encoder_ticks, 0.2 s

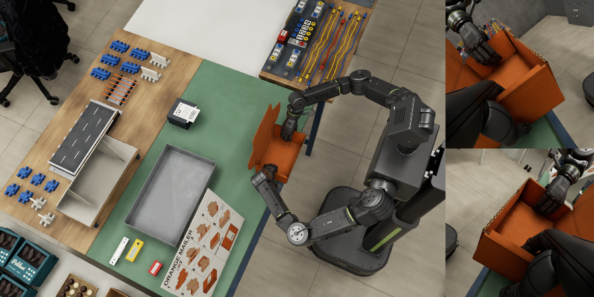R joints 49 35 -64 86 84 -68 -44, 485 -100 33, -11 -8 -99, 10 99 -9, 42, tips 13 8 105, 17 61 105, 4 64 105, -10 67 102, -23 67 92. L joints 47 38 -63 83 89 -65 -56, 487 127 14, -8 2 -100, -5 100 3, 5, tips 13 -30 103, 17 -47 104, 4 -49 103, -11 -49 101, -23 -49 92. Torso joints 785. Base. Camera 266 788 1853, 25 -34 -91, -90 -44 -8
2611,2449,1322,3027,3005,1276,1546,42,13,8,105,17,61,105,4,64,105,-10,67,102,-23,67,92,2579,2482,1336,2992,3065,1307,1411,5,13,-30,103,17,-47,104,4,-49,103,-11,-49,101,-23,-49,92,785,0,0,2048

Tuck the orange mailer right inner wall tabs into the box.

2586,2462,1350,3023,3049,1298,1497,35,13,12,104,17,55,104,4,61,105,-10,66,102,-23,67,92,2576,2477,1335,2976,3071,1304,1405,0,15,-49,94,17,-39,101,4,-48,103,-10,-47,101,-22,-48,92,784,0,0,2048
